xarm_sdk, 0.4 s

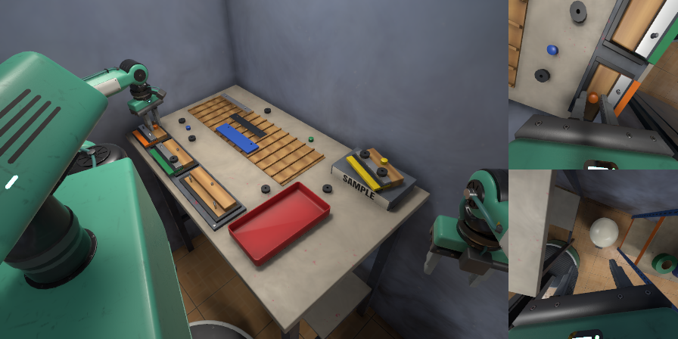R 604 -151 120, 0 -1 -100, 70 -71 1, 61. L 181 742 50, 1 0 -100, -86 -51 -1, 26. Base. Camera 216 -269 652, 23 69 -68, 92 -39 -9
right.set_servo_cartesian([604.2, -150.7, 120.0, 179.7, 0.4, 44.4])
right.set_gripper_position(468)
left.set_servo_cartesian([181.4, 742.2, 49.5, -179.6, -0.2, -59.5])
left.set_gripper_position(199)
base.move(0.0, 0.0, 0.0)

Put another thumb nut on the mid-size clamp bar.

right.set_servo_cartesian([604.3, -150.6, 119.8, 179.7, 0.4, 44.4])
left.set_servo_cartesian([198.7, 739.3, 78.0, -179.7, -0.2, -56.0])
